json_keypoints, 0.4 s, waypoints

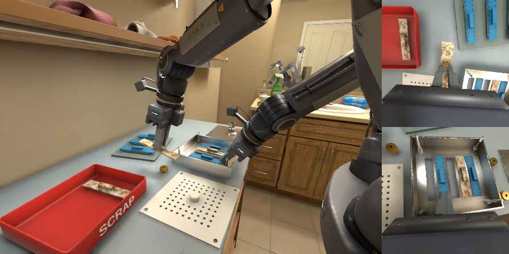R 443 138 27, 60 -2 -80, 22 -96 19, 0. L 557 307 93, 21 9 -97, 32 -95 -1, 11. Base. Camera 185 593 301, 63 -71 -31, -74 -68 3
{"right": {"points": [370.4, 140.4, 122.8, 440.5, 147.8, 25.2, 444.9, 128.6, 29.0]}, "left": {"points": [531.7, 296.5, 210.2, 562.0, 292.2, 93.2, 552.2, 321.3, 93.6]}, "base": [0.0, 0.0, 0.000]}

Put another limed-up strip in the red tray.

{"right": {"points": [371.6, 140.4, 113.5, 440.3, 147.4, 14.9, 444.7, 128.3, 18.6]}, "left": {"points": [546.5, 401.8, 201.1, 575.8, 403.4, 84.3, 568.8, 422.1, 84.5]}, "base": [0.0, 0.1, 0.000]}
